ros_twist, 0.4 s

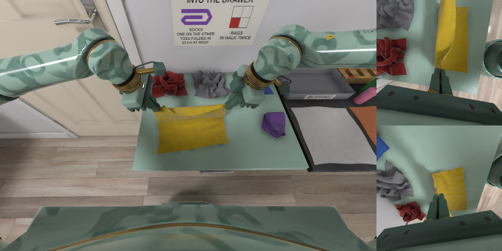R 463 -137 892, 9 28 -96, -99 -7 -11, 2. L 453 106 894, 10 -30 -95, -99 7 -12, 2. Base. Head 0 60. Camera 169 0 1271, 50 0 -87, 0 -100 0

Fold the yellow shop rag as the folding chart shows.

right_twist: {linear: {x: 0.091, y: 0.003, z: 0.093}, angular: {x: 0.10, y: -0.10, z: 0.07}}
right_gripper: {position: 0.002}
left_twist: {linear: {x: 0.051, y: 0.009, z: 0.093}, angular: {x: -0.15, y: 0.07, z: 0.39}}
left_gripper: {position: 0.000}
cmd_vel: {linear: {x: 0.000, y: 0.000}, angular: {z: 0.000}}
head: {pan: 0.00, tilt: 0.00}
